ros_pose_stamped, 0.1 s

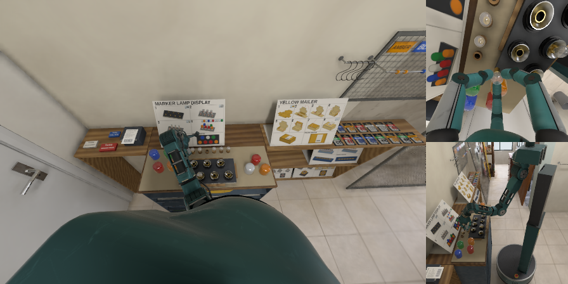R 389 352 117, 1 0 -100, -94 -34 -1, 18, tips 0 -17 151, 15 9 151, -16 9 152. Base. Head 25 55. Camera 95 31 801, 51 24 -82, 43 -90 0
pose: {position: {x: 0.3885, y: 0.3517, z: 0.1167}, orientation: {x: -0.818, y: 0.575, z: -0.003, w: 0.004}}
gripper: {position: 0.0182}
thumb: {thumb_x: 0.0000, thumb_y: -0.0168, thumb_z: 0.1513}
index: {index_x: 0.0150, index_y: 0.0087, index_z: 0.1512}
middle: {middle_x: -0.0156, middle_y: 0.0090, middle_z: 0.1515}
base: {forward: 0.0000, left: 0.0000, turn_left: 0.000}
head: {pan: 0.445, tilt: 0.965}

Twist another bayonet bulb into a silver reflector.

pose: {position: {x: 0.3527, y: 0.3278, z: 0.1153}, orientation: {x: -0.860, y: 0.510, z: 0.000, w: 0.000}}
gripper: {position: 0.0036}
thumb: {thumb_x: 0.0000, thumb_y: 0.0014, thumb_z: 0.1414}
index: {index_x: -0.0081, index_y: -0.0050, index_z: 0.1362}
middle: {middle_x: 0.0097, middle_y: -0.0056, middle_z: 0.1349}
head: {pan: 0.443, tilt: 0.965}
